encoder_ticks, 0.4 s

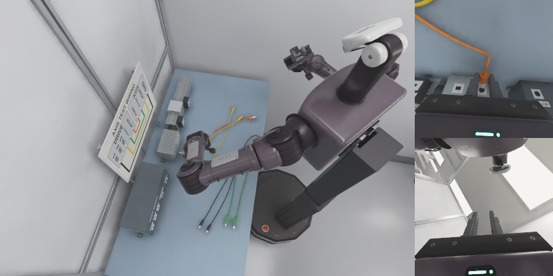R joints -9 27 -5 120 -34 77 -59, 325 -118 1395, -22 51 83, -31 -84 44, 24. L joints 51 63 -96 94 -34 -44 147, 456 391 900, 36 31 -88, -65 76 0, 20. Torso joints 929. Base. Camera -65 580 2149, 38 -24 -90, -61 -79 -4
1949,2360,1986,3419,1667,2922,1375,24,2634,2768,960,3120,1661,1544,3718,20,929,0,0,2048

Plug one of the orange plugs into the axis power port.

1949,2360,1986,3418,1667,2922,1375,24,2636,2766,963,3106,1661,1554,3712,0,929,0,0,2048
